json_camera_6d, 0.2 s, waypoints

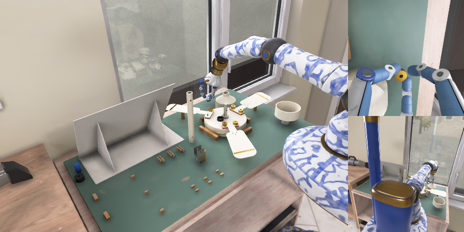R 178 -100 1407, -23 77 59, -17 -63 76, 17, tips 0 -19 146, 11 6 143, -15 10 146. Base. Camera 733, -8 -85 -52
{"arm": {"position": [0.178, -0.100, 1.407], "rotation": [-0.960, -0.073, -0.270, -0.165, -0.632, 0.757], "gripper": 0.017, "thumb": [0.000, -0.019, 0.146], "index": [0.011, 0.006, 0.143], "middle": [-0.015, 0.010, 0.146]}, "base": [0.000, 0.000, 0.000]}

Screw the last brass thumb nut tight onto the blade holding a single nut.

{"arm": {"position": [0.171, -0.097, 1.361], "rotation": [-0.924, 0.004, -0.383, -0.309, -0.600, 0.738], "gripper": 0.002, "thumb": [0.000, -0.014, 0.144], "index": [0.011, 0.006, 0.143], "middle": [-0.010, 0.005, 0.143]}, "base": [0.000, 0.000, 0.000]}
